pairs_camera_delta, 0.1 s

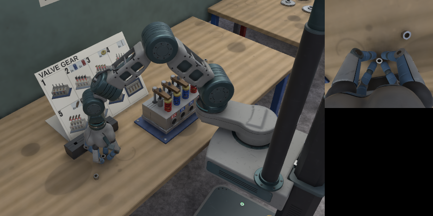R -219 175 1276, 1 74 67, -98 -13 16, 25, tips 0 -22 157, 22 0 157, 0 22 157, -22 0 157. Base. Camera 996, -1 -75 -67

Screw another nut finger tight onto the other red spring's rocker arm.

position x=+0 y=+0 z=+0 grip=-9 thumb thumb_x=+0 thumb_y=+5 thumb_z=+0 index index_x=-5 index_y=+0 index_z=+0 middle middle_x=+0 middle_y=-4 middle_z=+0 ring ring_x=+5 ring_y=+0 ring_z=+0 | base forward=+0 left=+0 turn_left=+0.0
